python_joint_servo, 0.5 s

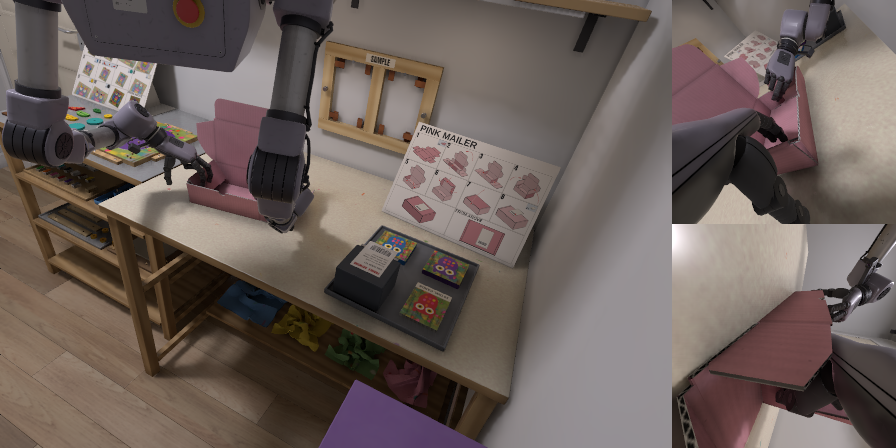R joints -36 -4 82 -66 33 -24, 283 -146 34, 85 -13 -52, 18 98 3, 0, tips 11 39 123, 21 50 126, 5 51 125, -12 43 56, -28 40 51. L joints -18 9 94 -126 72 82, 280 109 56, 8 -10 -99, -10 99 -11, 91, tips 13 8 123, 24 -90 124, 5 -106 124, -11 -39 67, -27 -37 59. Torso joints 692. Base. Camera -766 -271 676, 82 -6 -56, 1 -99 12
right.servo_j([-0.621, -0.069, 1.438, -1.160, 0.568, -0.420])
right.gripper.move(0.000)
right.move_thumb(0.011, 0.039, 0.123)
right.move_index(0.021, 0.050, 0.126)
right.move_middle(0.005, 0.051, 0.125)
right.move_ring(-0.012, 0.043, 0.056)
right.move_little(-0.028, 0.040, 0.051)
left.servo_j([-0.308, 0.156, 1.635, -2.205, 1.259, 1.438])
left.gripper.move(0.091)
left.move_thumb(0.013, 0.008, 0.123)
left.move_index(0.024, -0.090, 0.124)
left.move_middle(0.005, -0.106, 0.124)
left.move_ring(-0.011, -0.039, 0.067)
left.move_little(-0.027, -0.037, 0.059)
torso.move(0.692)
base.move(0.000, 0.000, 0.000)

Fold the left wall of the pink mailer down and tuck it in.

right.servo_j([-0.617, -0.071, 1.426, -1.163, 0.566, -0.418])
right.move_thumb(0.019, 0.073, 0.106)
right.move_index(0.019, 0.028, 0.115)
right.move_middle(0.005, 0.039, 0.119)
left.servo_j([-0.189, 0.140, 1.548, -2.246, 1.466, 1.213])
left.gripper.move(0.086)
left.move_index(0.023, -0.082, 0.126)
left.move_middle(0.005, -0.105, 0.126)
left.move_ring(-0.011, -0.039, 0.066)
